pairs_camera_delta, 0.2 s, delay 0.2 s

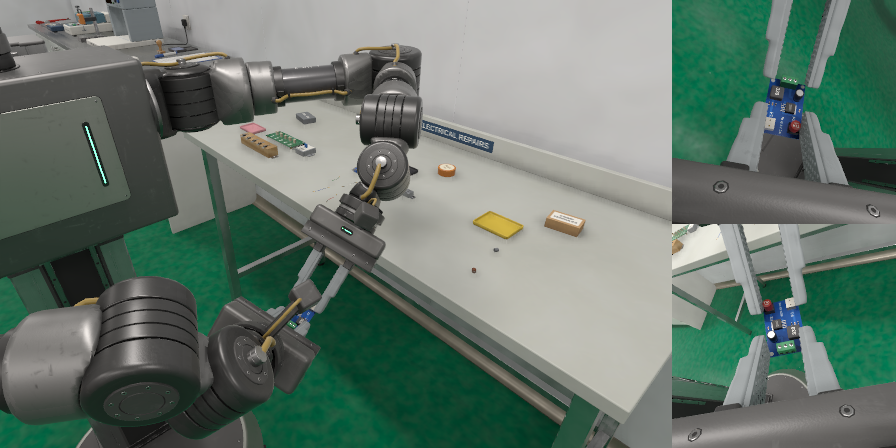R -61 131 572, 19 -1 98, 85 50 -16, 27. L -37 103 609, -52 86 -5, -85 -50 15, 29. Camera 538, -2 -84 -54

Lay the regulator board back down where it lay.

R: position x=-2 y=-2 z=-17 rotation rx=+0.2 ry=+0.0 rz=-0.1 | L: position x=+0 y=+0 z=+1 rotation rx=-0.1 ry=-0.1 rz=-0.1 grip=-29
